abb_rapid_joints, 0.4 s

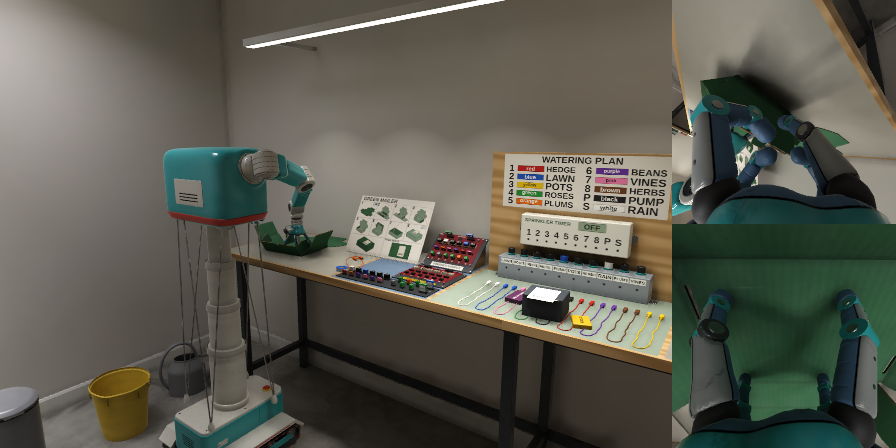R joints 81 2 -112 48 106 -54 9, 472 0 862, 0 0 -100, 65 76 0, 126, tips 0 -73 123, 73 0 123, 0 73 123, -73 0 123. L joints 30 49 -31 90 -96 76 115, 458 268 959, 4 -52 -85, 3 85 -52, 6, tips 0 0 123, 19 0 91, 0 -20 91, -19 0 91. Torso joints 590. Base. Camera -1204 -1672 1454, 75 63 -20, 64 -77 -2
T_ROB_R: MoveAbsJ [81.0,1.9,-112.4,47.8,106.4,-54.2,9.4], vmax, fine, tool0;
T_ROB_R: g_MoveTo 126.1;
T_ROB_R: Set_thumb [0.0,-73.0,122.9];
T_ROB_R: Set_index [72.8,0.0,122.9];
T_ROB_R: Set_middle [0.0,72.7,122.8];
T_ROB_R: Set_ring [-72.8,0.0,123.2];
T_ROB_L: MoveAbsJ [29.9,49.4,-31.2,90.1,-95.8,76.1,114.7], vmax, fine, tool0;
T_ROB_L: g_MoveTo 6.1;
T_ROB_L: Set_thumb [0.0,0.0,123.4];
T_ROB_L: Set_index [19.4,0.0,90.8];
T_ROB_L: Set_middle [0.0,-19.6,90.8];
T_ROB_L: Set_ring [-19.3,0.0,91.3];
Set_torso [589.5];
Set_base [0.0,0.0,0.0];

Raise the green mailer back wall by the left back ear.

T_ROB_R: MoveAbsJ [79.0,0.5,-113.2,45.3,105.9,-53.5,8.5], vmax, fine, tool0;
T_ROB_R: g_MoveTo 117.4;
T_ROB_R: Set_thumb [0.0,-66.0,125.2];
T_ROB_R: Set_index [63.8,0.0,125.4];
T_ROB_R: Set_middle [0.0,70.6,123.6];
T_ROB_R: Set_ring [-66.6,0.0,125.5];
T_ROB_L: MoveAbsJ [50.2,41.7,-44.0,82.3,-107.9,85.1,106.6], vmax, fine, tool0;
T_ROB_L: Set_thumb [0.0,0.4,123.4];
T_ROB_L: Set_index [19.3,0.0,90.6];
T_ROB_L: Set_middle [0.0,-19.7,90.5];
T_ROB_L: Set_ring [-19.4,0.0,91.6];
Set_base [-0.1,0.0,0.0];
